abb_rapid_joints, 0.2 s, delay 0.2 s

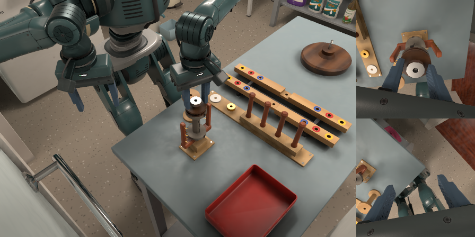R joints 116 82 -95 129 -74 103 -95, 317 -325 250, 1 1 -100, -58 -81 -1, 74. L joints 100 -9 -94 66 -78 89 -126, 446 -125 200, 0 0 -100, -35 -94 0, 39. Torso joints 400. Base. Camera 820 -498 736, -51 42 -75, 69 73 -6
T_ROB_R: MoveAbsJ [116.2,81.5,-95.2,128.6,-73.9,103.0,-95.5], vmax, fine, tool0;
T_ROB_R: g_MoveTo 74.3;
T_ROB_L: MoveAbsJ [100.4,-9.3,-93.9,65.7,-78.1,89.0,-125.7], vmax, fine, tool0;
T_ROB_L: g_MoveTo 39.2;
Set_torso [399.9];
Set_base [0.0,0.0,0.0];

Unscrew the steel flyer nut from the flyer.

T_ROB_L: MoveAbsJ [100.0,-9.2,-93.4,65.7,-78.8,89.4,-131.3], vmax, fine, tool0;
T_ROB_L: g_MoveTo 18.2;
